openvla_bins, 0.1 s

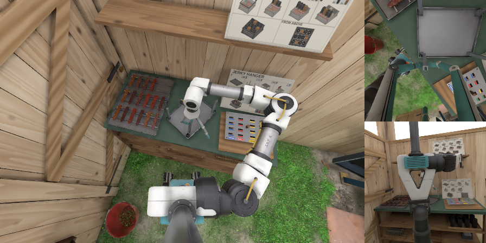R 53 12 957, 1 40 92, 96 -25 9, 96, tips 0 -13 200, 11 7 201, -119 69 177. Base. Camera 1084, 0 -41 -91

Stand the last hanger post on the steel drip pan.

126 131 128 128 128 127 118 128 128 128 128 128 128 128 128 128 128 128 128
